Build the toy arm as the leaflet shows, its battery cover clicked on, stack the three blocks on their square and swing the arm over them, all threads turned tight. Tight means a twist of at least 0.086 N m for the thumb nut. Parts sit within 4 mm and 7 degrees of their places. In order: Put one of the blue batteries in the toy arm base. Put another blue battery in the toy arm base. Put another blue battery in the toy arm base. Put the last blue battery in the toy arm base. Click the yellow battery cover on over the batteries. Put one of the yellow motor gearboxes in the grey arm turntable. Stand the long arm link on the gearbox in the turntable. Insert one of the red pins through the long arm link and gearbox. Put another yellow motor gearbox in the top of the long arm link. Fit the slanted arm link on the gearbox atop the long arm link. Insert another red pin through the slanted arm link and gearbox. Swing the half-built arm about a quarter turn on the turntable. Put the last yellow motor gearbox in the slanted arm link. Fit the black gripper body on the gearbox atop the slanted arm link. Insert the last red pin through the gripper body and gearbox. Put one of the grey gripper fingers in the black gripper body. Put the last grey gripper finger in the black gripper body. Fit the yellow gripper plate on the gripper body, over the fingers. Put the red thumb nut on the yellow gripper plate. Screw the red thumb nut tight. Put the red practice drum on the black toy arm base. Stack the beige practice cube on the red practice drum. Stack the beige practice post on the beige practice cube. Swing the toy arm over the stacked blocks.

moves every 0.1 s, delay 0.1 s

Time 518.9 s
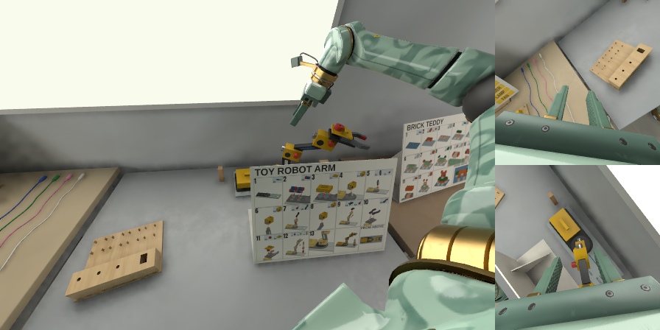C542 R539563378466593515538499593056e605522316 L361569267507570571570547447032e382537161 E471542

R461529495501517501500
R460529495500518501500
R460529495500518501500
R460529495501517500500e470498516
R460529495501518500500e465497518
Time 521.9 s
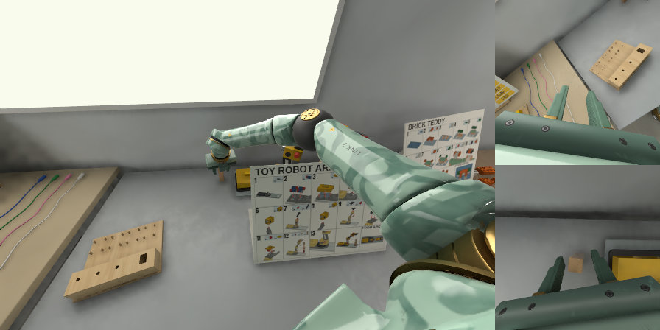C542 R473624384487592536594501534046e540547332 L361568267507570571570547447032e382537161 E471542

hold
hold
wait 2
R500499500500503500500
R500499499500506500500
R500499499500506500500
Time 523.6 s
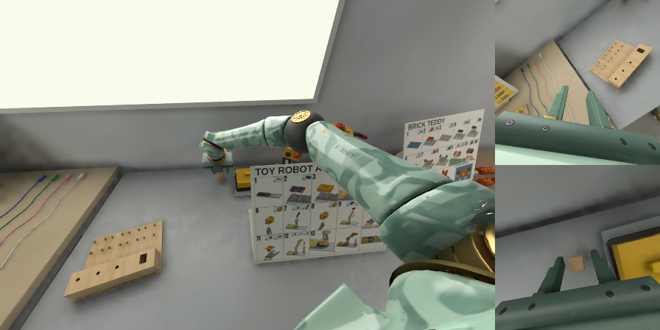C542 R473624383496592538600501506046e535547331 L361568267507570571570547447032e382537161 E471542

R501499499500505499500
R500499500500503500500
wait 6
R500499499
hold
hold
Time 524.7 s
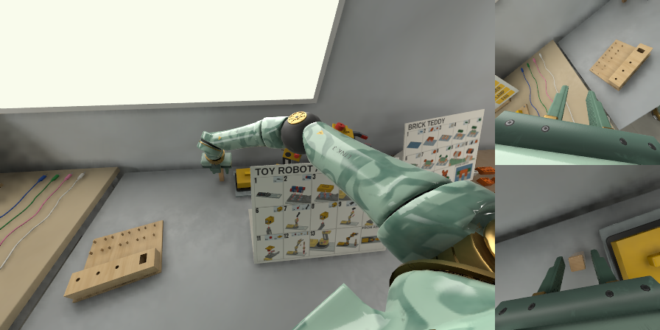C542 R473624383499593538600501500046e533547330 L361568267507570571570547447032e382537161 E471542

hold
R500500500500500500460
R500500500500500500460
R500499499500500500460
hold
R502493500
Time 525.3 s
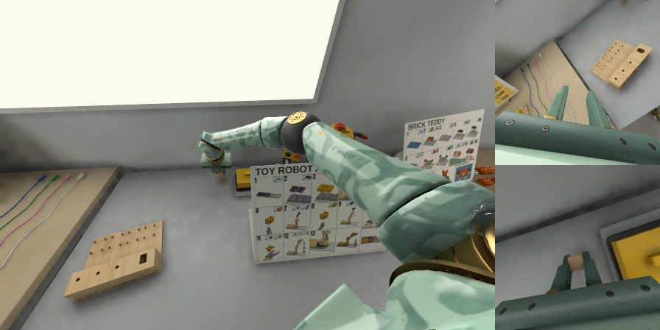C542 R473624383499593538600501500020e533547330 L361568267507570571570547447032e382537161 E471542

R503482500
R509472498500502503500e517477505
R519466495498504507500
R528463493496506511500
R534462492496508513500
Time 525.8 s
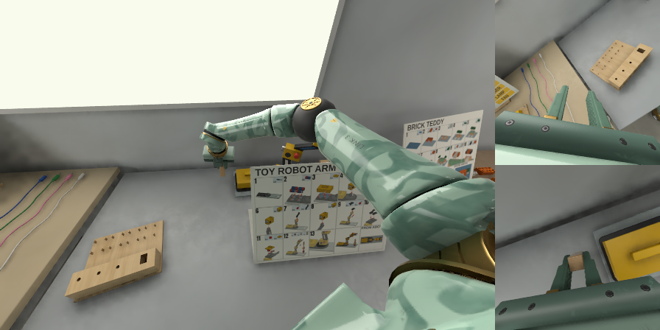C542 R477614382496593537600506497020e542539333 L361569267507570571570547447032e382537161 E471542

R537460492496508513500
R537459491495508513500
R536460491495508512500
R537460492495508512500
R538460491495508513500
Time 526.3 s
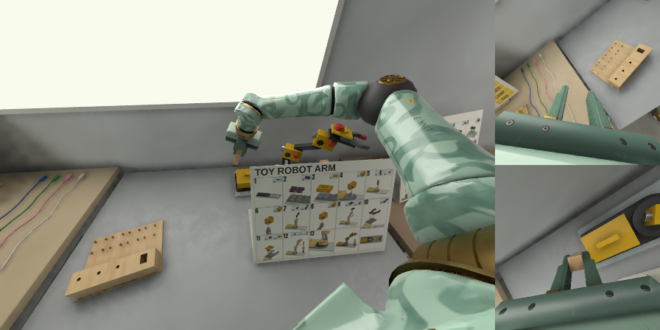C542 R496594377478592532594529482020e574530332 L361569267507570571570547447032e382537161 E471542

R538460491496508513500
R537460492496507513500
R537460492495508513500
R536461491495508512500
R537459491496508512500
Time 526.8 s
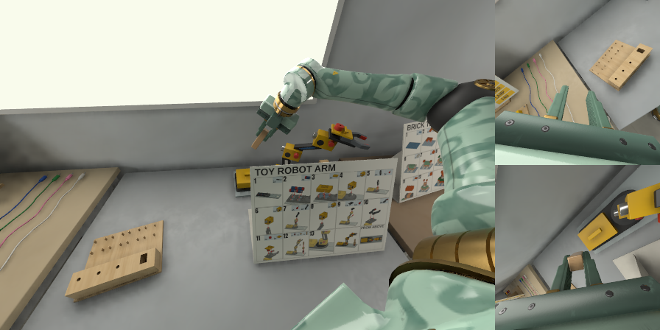C542 R516572372459586529580549466020e601530320 L361569267507570571570547447032e382537161 E471542

R537459492496508513500
R537460492496507513500
R537460493495508513500
R537459494495509514500
R536459496498502510500
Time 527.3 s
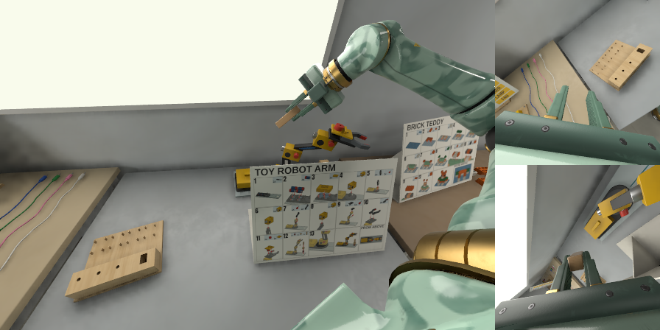C542 R536550367443577530560563451020e618534305 L361569267507570571570547447032e382537161 E471542

R535461498505491501500
R536465502510483493500
R537471506512479489500
R535479506513477489500
R530487504512475490500
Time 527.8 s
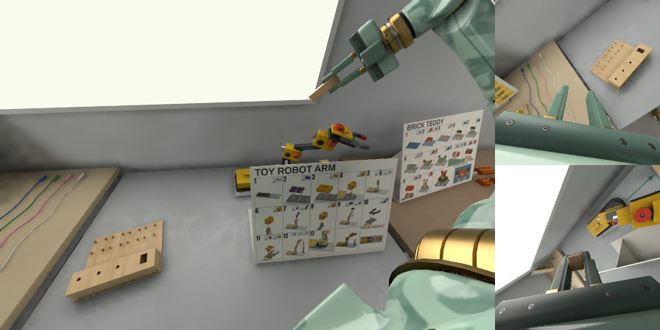C542 R556531367438574527567567469020e620533302 L361569267507570571570547447032e382537161 E471542

R527493503512474491500
R527497503512474492500
R529498503512474492500
R531499502512474492500e495489503
R533500503512473492500e495487502
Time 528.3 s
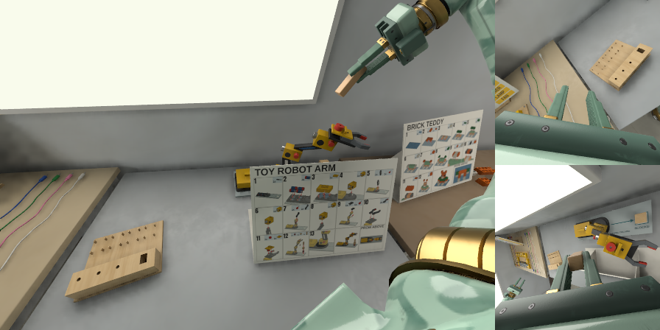C542 R572527369441579516580556521020e617530305 L361569267507570571570547447032e382537161 E471542

R533501503512473492500
R531503503512474491500
R529505503512474491500
R528508503512473492500
R527511503511473493500
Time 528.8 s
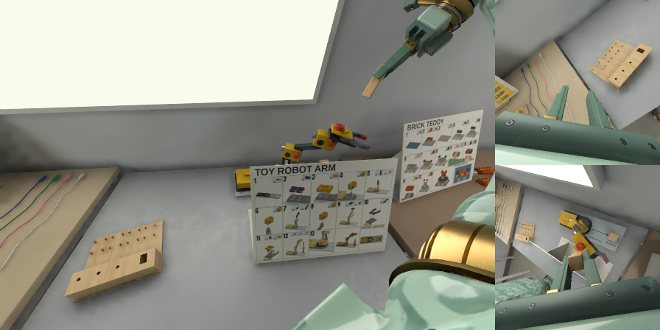C542 R590529370448585507564533569020e615523307 L361569267507570571570547447032e382537161 E471542

R526517503510473494500
R525524502509472495500
R522529501509472495500
R517532501509472495500
R514534502508474496500
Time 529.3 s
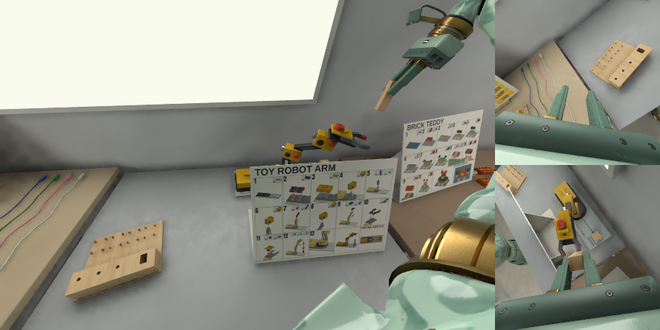C542 R603540372456590500522511597020e613521308 L361569267507570571570547447032e382537161 E471542

R512533502506478497500
R510534503504485498500
R506538506502493499500
R500541509
R492540511
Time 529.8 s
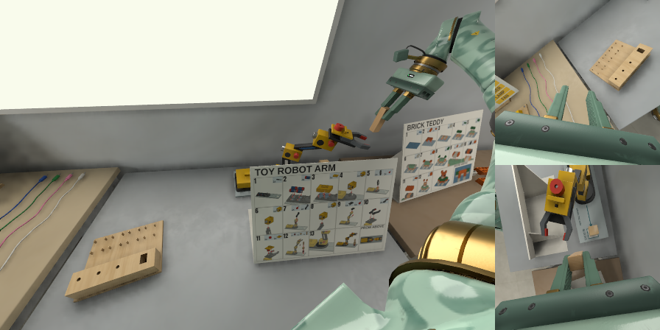C542 R609560374462592494488501599020e614527309 L361569267507570571570547447032e382537161 E471542

R485538513
R482537514
R480537514
R480536514
R482532513
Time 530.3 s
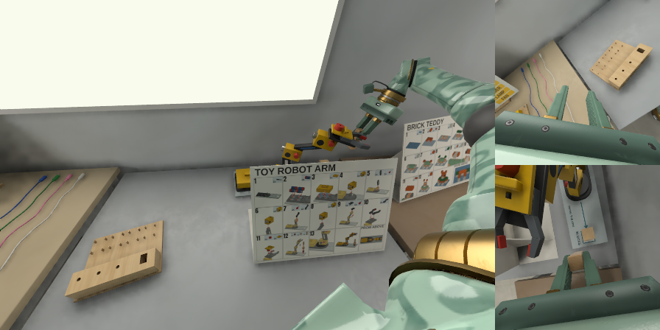C542 R601582381463593494488501599020e611533313 L361569267507570571570547447032e382537161 E471542

R485526510
R490516507500500501500
R496506503
hold
hold
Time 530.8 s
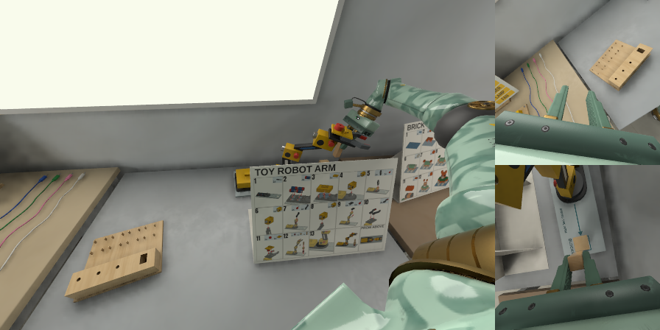C542 R595594386462592494488501599020e605537318 L361569267507570571570547447032e382537161 E471542

hold
hold
R490502501501501499500
R481505501502501499500
R481509501
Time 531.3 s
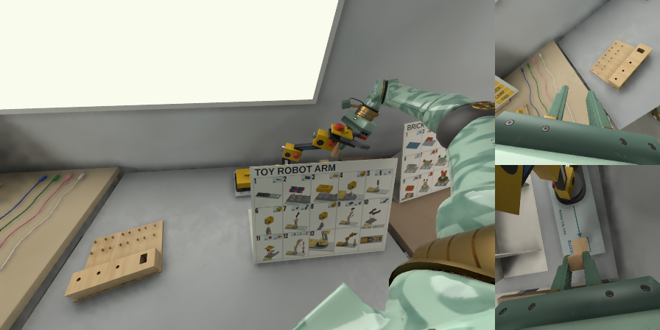C542 R592595387463593496489500599020e606537317 L361569267507570571570547447032e382537161 E471542

R487512501502500500500
R493514500
R499512499
R501510499
R500508500
